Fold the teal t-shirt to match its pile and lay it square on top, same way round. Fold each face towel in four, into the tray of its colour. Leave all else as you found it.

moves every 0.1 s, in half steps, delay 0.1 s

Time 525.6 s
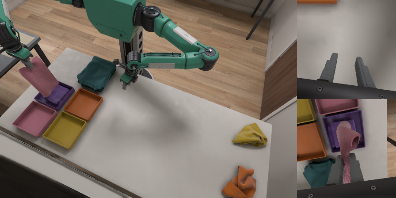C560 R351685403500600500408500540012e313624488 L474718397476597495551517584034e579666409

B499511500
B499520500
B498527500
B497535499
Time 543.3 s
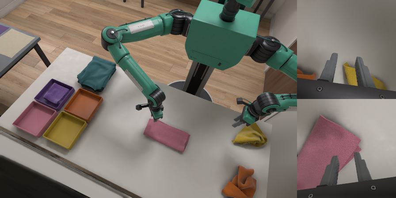C560 R515744359502600490469510594030e457655429 L623719342476597495552517584034e729666353

R474530526491522495500
R479528521492516498500
R490526512
R499524504
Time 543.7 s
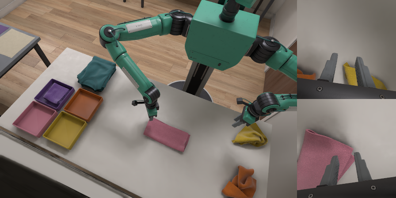C560 R511750362503599486478514596030e454659435 L623718342476597495552517584034e729666353

R500522500
R500522500
R501522502
R501516502
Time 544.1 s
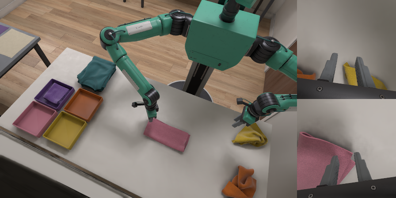C560 R511755362503599486478514596030e454662434 L623718342476597495552517584034e729666353

R499506502
hold
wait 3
R502498501
hold
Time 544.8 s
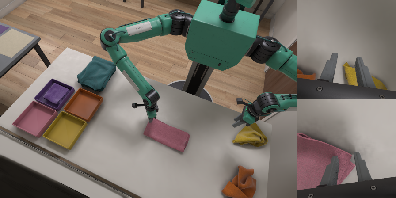C560 R511756362503599486478514596030e454663434 L623718342476597495552517584034e729666353

hold
hold
R500506500
R499512502
R499514502
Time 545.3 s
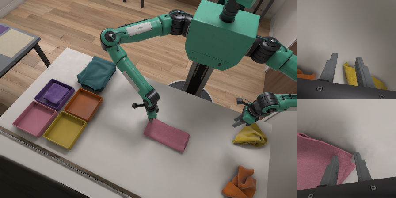C560 R512757362503599486478514596030e454663433 L623718342476597495552517584034e729666353

R499512502
R501512502
R501512502
hold
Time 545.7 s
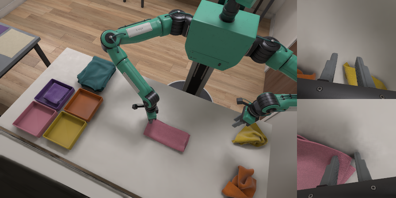C560 R512760362503599486478514596030e455665433 L623718342476597495552517584034e729666353

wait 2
R500504500
R501504498500500500495
R502504494
R502504494
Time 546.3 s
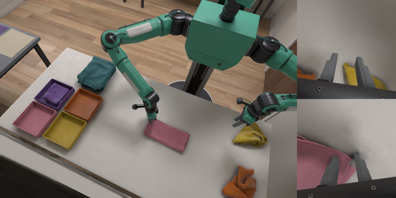C560 R512760361503599486478515596025e455665432 L623718342476597495552517584034e729666353

R502504494502500501496
R502502494
R502502494500500500496
R502502492
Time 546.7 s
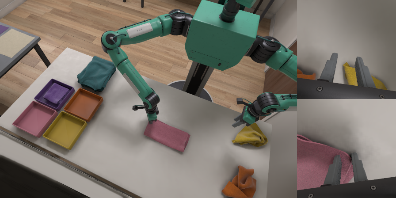C560 R512759360503599486478514596017e455665431 L623718342476597495552517584034e729666353

R501502496500500500497
hold
hold
R499504502500500500496
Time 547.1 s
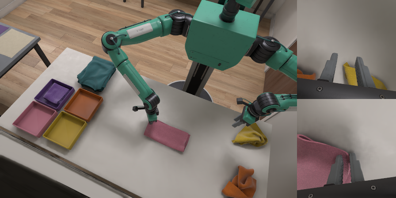C560 R512759359503599486478514596013e456665431 L623718342476597495552517584034e729666353

hold
R499504502500500500497
hold
R499504502502500501497
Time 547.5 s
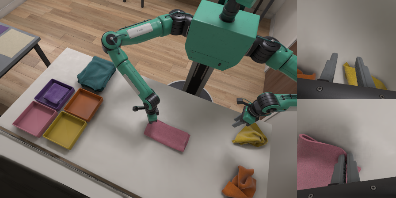C560 R512759359503599486477515596004e456665431 L623718342476597495552517584034e729666353

hold
hold
hold
hold
R499504504500502500505
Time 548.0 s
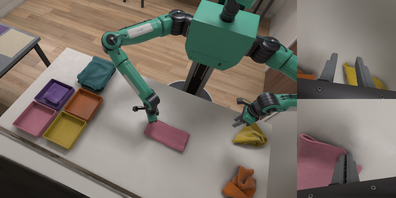C560 R512759359503599486477514596003e456665430 L623718342476597495552517584034e729666353

hold
R499504504500500500505
hold
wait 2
R502492501e505492491
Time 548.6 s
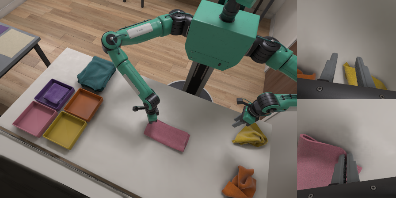C560 R512759359504599486478514596003e456665431 L623718342476597495552517584034e729666353

R503480497e505484489
R506472493
R507470492
R507468492
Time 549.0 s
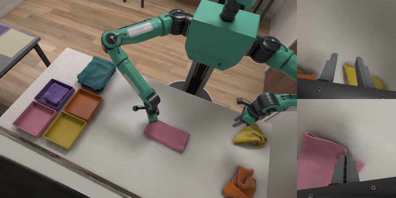C560 R513755357503599486478514596003e456662429 L623718342476597495552517584034e729666353

R506468493
R507468492
R509466490498500499500
R510466488496500499500
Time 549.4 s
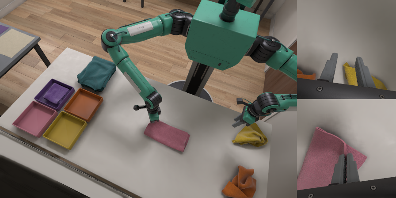C560 R514749355503599486478514596003e457659429 L623718342476597495552517584034e729666353

R510464488
R510464488496500499500
R509470492494500498500
R509488505488500498500
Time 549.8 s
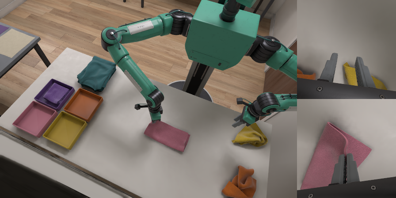C560 R517742352504599484478517596003e457656429 L623718342476597495552517584034e729666353

R508508517480500496500
R507520525476500495500
R505520525477500493500
R503520520483500495500
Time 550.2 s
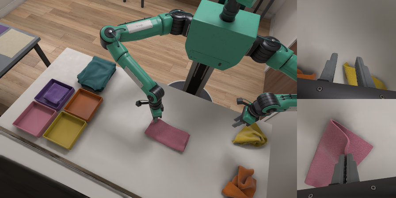C560 R518744356507595470478530593003e453660436 L623718342476597495552517584034e729666353

R500524515488500497500e489516522
R498524512490500497500
R498524512490500499500
R497524512490500499500
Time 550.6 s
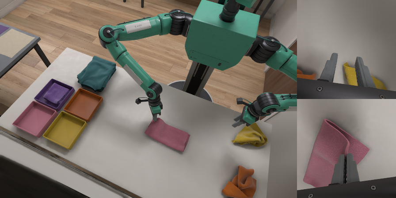C560 R518748358509592462479539590003e451664440 L623719341476597495552517584034e729666353

R496524513490500497500
R496522513490500497500
R498522512490500497500
R499520510
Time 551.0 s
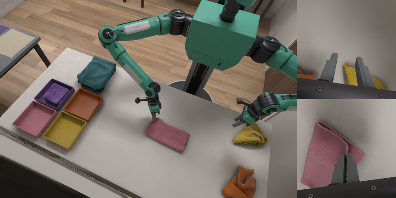C560 R517754361510589456480545587003e450669445 L623718342476597495552517584034e729666353

R498514508498500499513
R498506506
hold
R499496504
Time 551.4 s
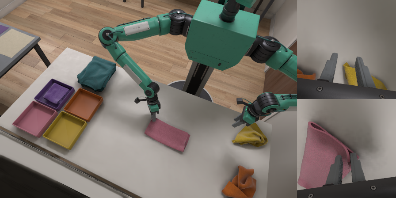C560 R517756362511588455480547586016e450670446 L623718342476597495552517584034e729666353

R498494506
R498490514
R496486520
R495484524
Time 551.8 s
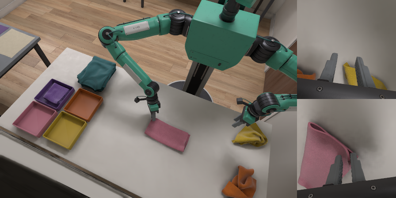C560 R517755363511588454480547586016e449670449 L623719342476597495552517584034e729666353

R495482524500498500507e494486519
R498472520508492502500e496468505
R498460514515486505513e501456490
R501452511517482505500e505450485 Le499498498
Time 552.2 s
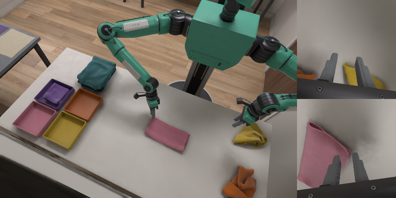C560 R516749368512591460475542587030e448664451 L623718342476597495552517584034e729666353

R505454506517480507500
R520466487517478507500
R539476466514476508503
R549482454514474510500
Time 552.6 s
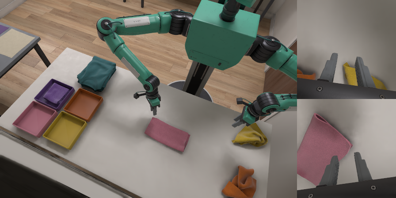C560 R518742366512595471461532587033e451656441 L623718342476597495552517584034e729666353

R551482455514474510500
R551480455512474510500
R549482454512474510503e550478417
R549482456512474510500
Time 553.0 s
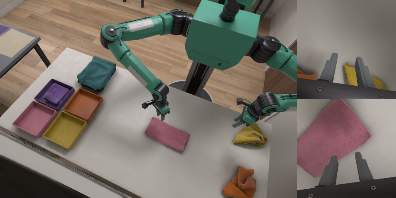C560 R530739355509598483441519579036e461651423 L623718342476597495552517584034e729666353

R549482456514474510500
R549482456512474510500
R547482454512476510504
R547482455512476510500
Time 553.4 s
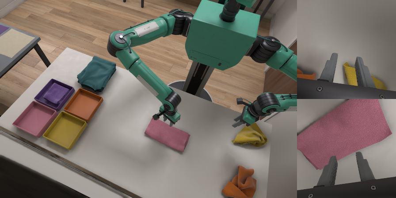C560 R540735345504600494427507567040e473649407 L623719341476597495552517584034e729666353

R544482459512476508500
R526488474507484504500
R509494492501494502500
hold
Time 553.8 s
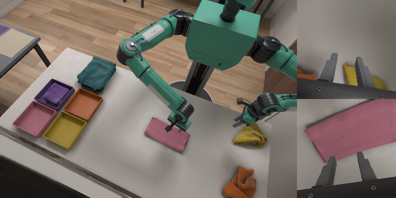C560 R547733339500600500419500559040e482649400 L624719341476597495552517584034e729666353

hold
hold
hold
R515512490501494502500
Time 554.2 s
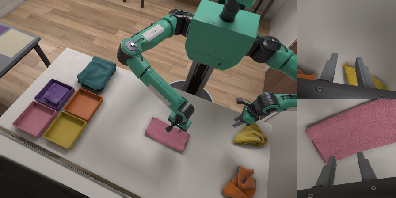C560 R546733339500600500419500559040e482649400 L623718342476597495552517584034e729666353

R531526480504488507500
R541534475505486510500e564514452
R541530473505486510500e566518455
R539528474503486509500e564520459
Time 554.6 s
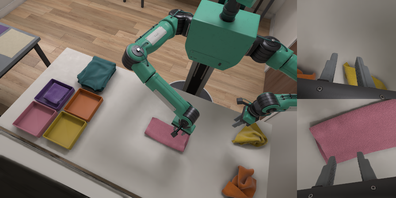C560 R553739334495600503415494552040e493652391 L624719341476597495552517584034e729666353

R537530475503486509500
R537530475503486509500
R537530475504486507500
R523528486503492505500
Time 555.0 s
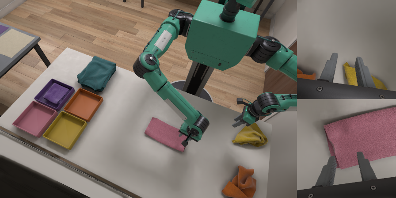C560 R561745328487599506411486542040e506657384 L623718342476597495552517584034e729666353

R507526496
R498522501
R497522503
R499524504
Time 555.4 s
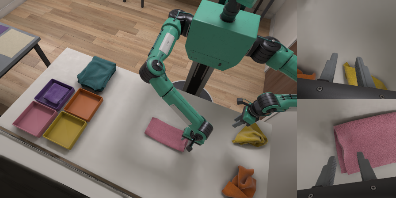C560 R563751327486599507410484540040e508660383 L623718342476597495552517584034e729666353

R499522502
R499512502
hold
hold
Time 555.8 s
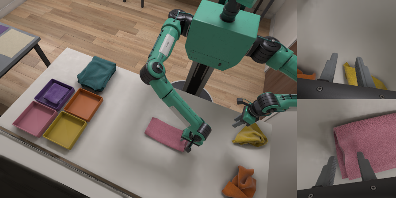C560 R563755327486599506410484540040e509663382 L623719341476597495552517584034e729666353

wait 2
R499506502
R499512502
R499514504
R499514502
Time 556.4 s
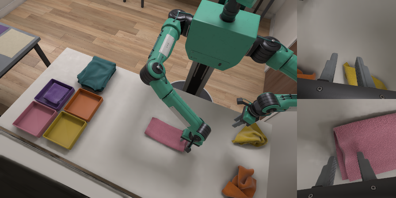C560 R563757327486599506410485540040e509664382 L623719341476597495552517584034e729666353

R499514502
R499512502
R499508502
hold
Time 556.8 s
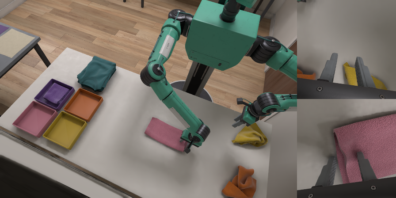C560 R563760327486599506410485540040e510666382 L623718342476597495552517584034e729666353

R499502504500500500503
R499502504500500500503
hold
hold
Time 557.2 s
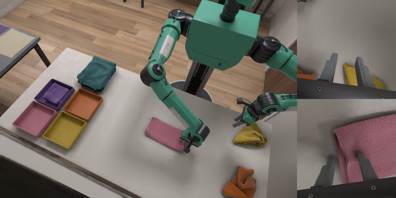C560 R563760327486599506410485540043e509666382 L623719342476597495552517584034e729666353

hold
R499502504
R494500505500500500495
R492500506
R490500505500500500495
R492498506
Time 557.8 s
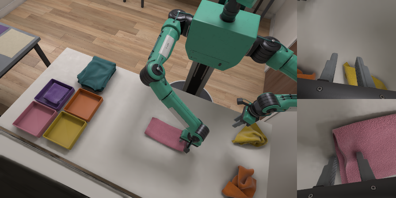C560 R562760327486599506410485540033e508665382 L624719341476597495552517584034e729666353

R492498506500500500495
R492498506
R492498506500500500495
R492498506
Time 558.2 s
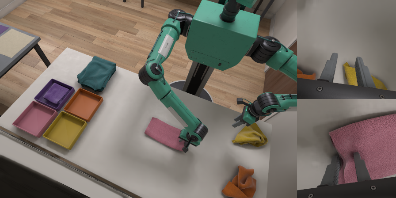C560 R560759328486599507410484540023e507665383 L623718342476597495552517584034e729666353

R492498506500500500495
hold
R498500501500500500497
R499500502500500500495
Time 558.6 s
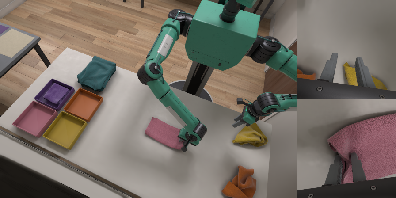C560 R559759328486599507410484540015e506665383 L623718342476597495552517584034e729666353

R499500502498500499495
R499498502498500499496
R499500502500500500497
R499500502
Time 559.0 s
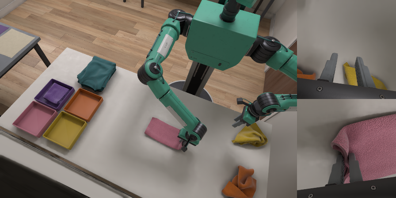C560 R559759329486599506410484540008e506665383 L623718342476597495552517584034e729666353

R499500502500500500497
hold
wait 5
R499490502499500502500
R499482502503500505500
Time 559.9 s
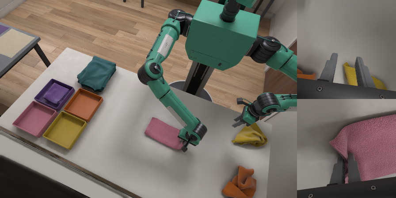C560 R559759329485599507410484540006e506664383 L623719342476597495552517584034e729666353

R497476503502500507500
R497474503502500507500
R497472503502500507500
R497474503504500507500
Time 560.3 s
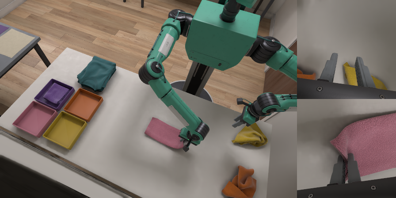C560 R559754329481598508411479540006e508661383 L623719341476597495552517584034e729666353

R492470506
R489468507
R485466510500502500500
R485468510
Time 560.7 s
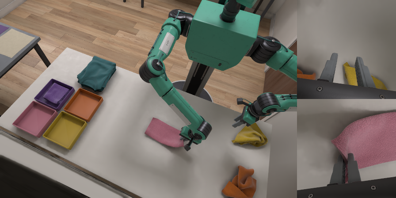C560 R557748329478597510411476540006e507657383 L624719341476597495552517584034e729666353

R485466508499502502500
R486468511500502500500
R482472511499502496500
R478478512496502493500e468482518
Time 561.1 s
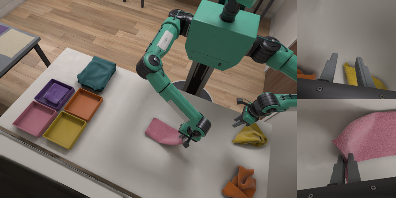C560 R554741331479597510412477541006e502653386 L624719341476597495552517584034e729666353

R477480514495502490500
R477480514495502490500
R478480512495502490500
R478480512495500488500
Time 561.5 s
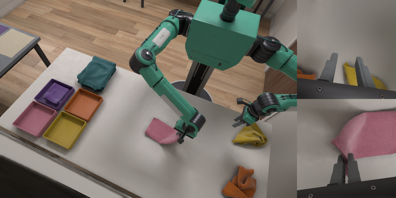C560 R550738333486599506411484543006e494649391 L623718342476597495552517584034e729666353

R478480512495500488500
R477482514495502488500
R475486515494502486500
R470490518492500483500
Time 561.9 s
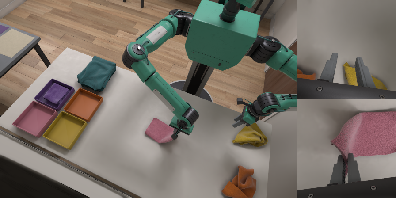C560 R545734336494600503410493544006e484649397 L623719342476597495552517584034e729666353

R465494519491500483500
R465496519491500483500
R467494519492500483500
R467496519493500481500
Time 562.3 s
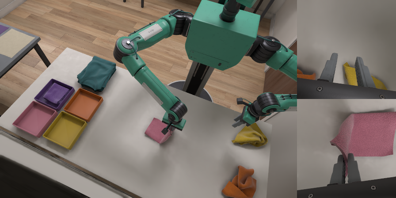C560 R537733339508600496410509544006e473651408 L623718342476597495552517584034e729666353

R468502518491502481500
R468510518491502483500
R468514518491502483500
R468516518491500483500
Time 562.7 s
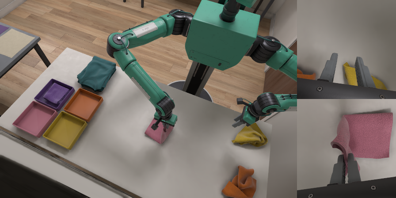C560 R532734342519598491412521544006e463656418 L623718342476597495552517584034e729666353

R470514518491502483500
R472514519492502483500e472522544
R480508511
R493502504497500495500
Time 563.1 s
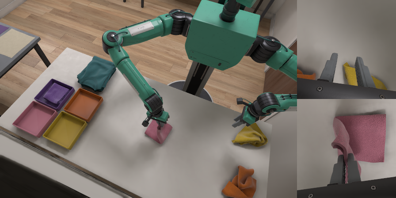C560 R525737346530594485416533543006e457660428 L623718342476597495552517584034e729666353

hold
hold
R501498502500500500500
hold
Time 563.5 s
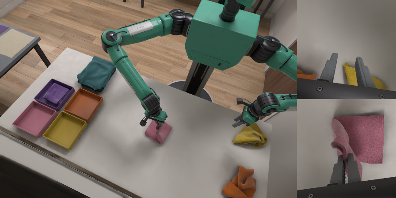C560 R525738346531594484416534543006e457660428 L623718342476597495552517584034e729666353

hold
R499498502
R494504505497502497500
R489516507495504490500
R485524510493506488500
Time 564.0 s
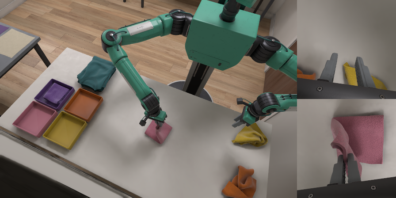C560 R524739346533593483418537543006e456662430 L623719341476597495552517584034e729666353

R482526511492506485500
R482524511492506485500
R483524509492506485500
R487522509493506488500
